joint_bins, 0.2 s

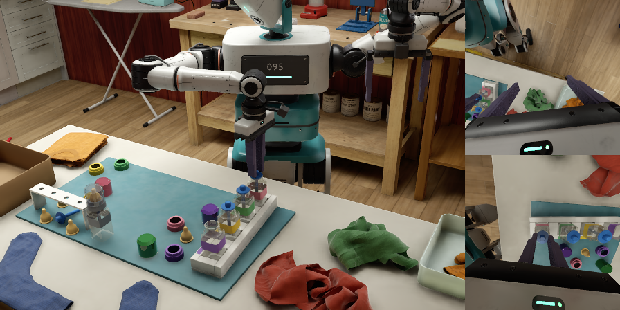R joints 102 22 -93 106 -79 89 23, 391 -44 152, 0 0 -100, 87 -49 0, 29. L joints 6 120 28 118 -47 101 -141, 288 333 331, 0 0 -100, 0 100 0, 128. Torso joints 329. Base. Camera 1699 81 916, -87 -13 -48, -12 99 -5

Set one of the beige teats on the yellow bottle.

135 131 133 127 136 135 135 77 128 128 128 128 128 128 128 255 128 128 128 128
